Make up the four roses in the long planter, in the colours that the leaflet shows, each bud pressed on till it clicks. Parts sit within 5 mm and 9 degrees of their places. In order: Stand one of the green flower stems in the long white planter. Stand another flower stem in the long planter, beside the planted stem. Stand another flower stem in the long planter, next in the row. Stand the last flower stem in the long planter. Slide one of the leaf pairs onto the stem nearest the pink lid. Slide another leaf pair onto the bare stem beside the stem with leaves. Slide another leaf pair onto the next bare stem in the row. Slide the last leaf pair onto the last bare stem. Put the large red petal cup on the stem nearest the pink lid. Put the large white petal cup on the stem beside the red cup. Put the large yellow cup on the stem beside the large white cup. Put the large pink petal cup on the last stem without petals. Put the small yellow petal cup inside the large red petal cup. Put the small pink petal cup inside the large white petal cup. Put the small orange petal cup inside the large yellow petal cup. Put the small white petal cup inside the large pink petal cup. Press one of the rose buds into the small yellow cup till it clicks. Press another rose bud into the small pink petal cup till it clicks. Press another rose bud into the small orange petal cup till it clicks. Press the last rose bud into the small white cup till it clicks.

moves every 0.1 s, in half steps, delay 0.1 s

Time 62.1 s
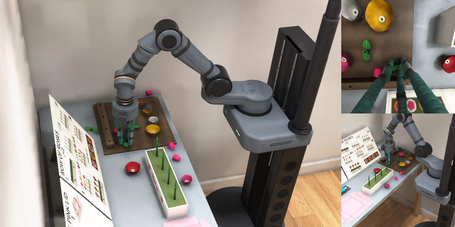C540 R459828606499600499582500443027e499710612

R502408498
R504402493502496498500
R510402484502492498500
R522410464500486498500
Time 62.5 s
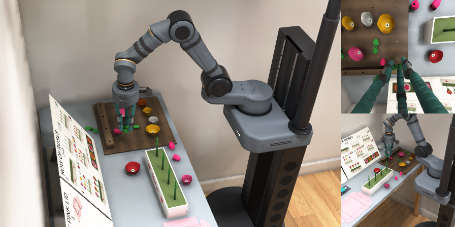C540 R460807604499600500584501446027e510702613

R535420442500478498500
R551444417500470498500
R563468399500462498500
R567484390502458498500
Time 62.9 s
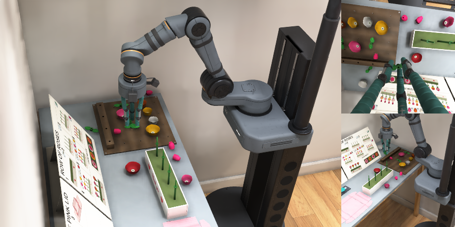C540 R471794588499600500594501465027e522697607

R567490388500456498500
R569492390498458498500
R567490390498458498500
R567490390500458498500
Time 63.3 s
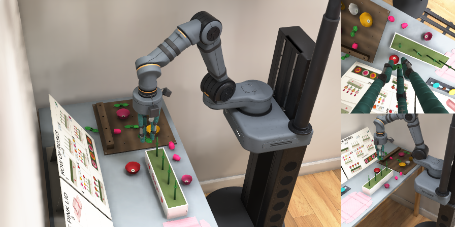C540 R487792561500600500600500500027e529696597

R567492390500458500500
R567492390498458500500
R566490394498458500500
R560492402498462500500
